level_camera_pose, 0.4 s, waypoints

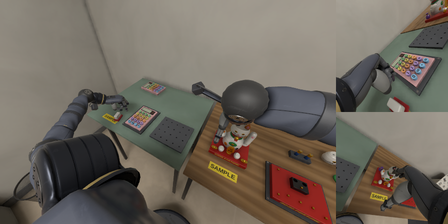R 195 330 258, 0 100 0, 67 0 74, 96, tips 15 -12 123, 21 106 124, 4 106 125, -13 107 122, -28 104 102. L -269 520 563, 33 94 9, -82 33 -47, 0, tips 21 -44 80, 17 -48 125, 6 -44 75, -10 -40 66, -22 -39 60. Base. Camera 600, 0 69 72, 100 0 0
R549583314500600500567500574096t500500500i500500500m500500500r500500500l500500500 L433630391533594509418533453000t500500500i500500500m500500500r500500500l500500500 B500500500

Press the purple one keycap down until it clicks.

L437633386533594509418533453000i500501500
